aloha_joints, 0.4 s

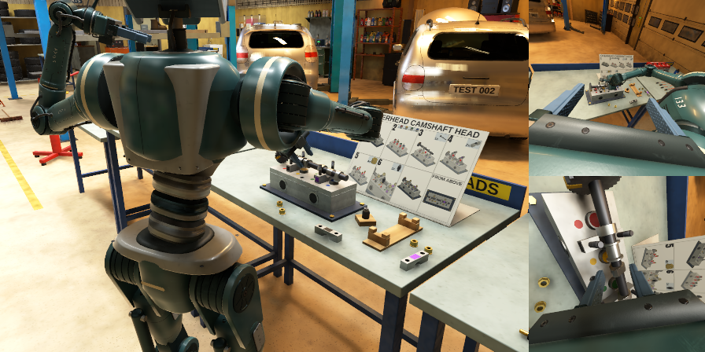R joints 73 22 -88 97 -143 94 12, 541 -96 144, 55 -26 -79, 70 -37 61, 44. L joints 16 66 61 133 -48 88 7, 239 270 531, 55 -77 -31, -81 -58 0, 110. Torso joints 489. Base. Camera -661 -530 554, 84 41 -35, 43 -90 -1
[0.285, 1.153, 1.069, 2.314, -0.830, 1.532, 0.128, 1.00, 1.272, 0.384, -1.535, 1.695, -2.499, 1.649, 0.207, 0.40, 0.489, 0.000, 0.000, 0.000]

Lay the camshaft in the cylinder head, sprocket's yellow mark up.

[0.285, 1.153, 1.069, 2.313, -0.830, 1.532, 0.128, 1.00, 1.249, 0.383, -1.551, 1.626, -2.526, 1.577, 0.189, 0.40, 0.489, 0.000, 0.000, 0.000]
